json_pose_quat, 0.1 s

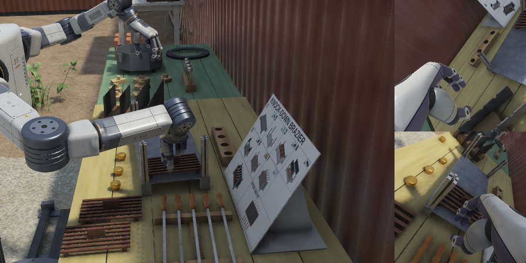R 558 -258 117, -1 2 -100, -6 100 2, 24, tips 15 27 124, 24 67 125, 6 67 125, -10 40 66, -21 39 59. L 520 302 293, 0 0 -100, -91 42 0, 37, tips 15 -21 125, 24 -73 126, 7 -73 125, -10 -40 66, -21 -40 59. Base. Camera 501 -1454 732, 11 91 -39, 99 -12 -2
{"right": {"position": [0.558, -0.258, 0.117], "rotation": [0.005, 0.029, -1.000, -0.012], "gripper": 0.024, "thumb": [0.015, 0.027, 0.124], "index": [0.024, 0.067, 0.125], "middle": [0.006, 0.067, 0.125], "ring": [-0.010, 0.040, 0.066], "little": [-0.021, 0.039, 0.059]}, "left": {"position": [0.520, 0.302, 0.293], "rotation": [0.001, 0.537, -0.844, 0.002], "gripper": 0.037, "thumb": [0.015, -0.021, 0.125], "index": [0.024, -0.073, 0.126], "middle": [0.007, -0.073, 0.125], "ring": [-0.010, -0.040, 0.066], "little": [-0.021, -0.040, 0.059]}, "base": [0.000, 0.000, 0.000]}

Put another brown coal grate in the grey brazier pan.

{"right": {"position": [0.535, -0.306, 0.112], "rotation": [0.006, 0.023, -1.000, -0.011], "thumb": [0.014, 0.027, 0.124], "middle": [0.006, 0.067, 0.126], "ring": [-0.010, 0.041, 0.065], "little": [-0.021, 0.039, 0.060]}, "left": {"thumb": [0.015, -0.020, 0.125], "index": [0.024, -0.074, 0.126]}}
